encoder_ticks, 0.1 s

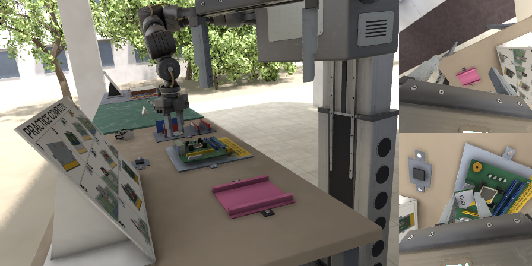R joints 93 35 -117 120 -67 -11 60, 427 -247 89, 1 0 -100, -92 -38 -1, 39. L joints 127 44 -127 103 -75 23 8, 510 370 303, 0 0 -100, 69 -73 0, 110. Torso joints 780. Base. Camera 704 663 334, -36 -90 -26, -91 40 -11
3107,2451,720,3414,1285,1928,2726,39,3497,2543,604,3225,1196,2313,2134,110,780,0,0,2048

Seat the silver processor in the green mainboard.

3079,2447,714,3501,1273,1871,3050,29,3496,2544,603,3225,1197,2312,2134,110,780,0,0,2048
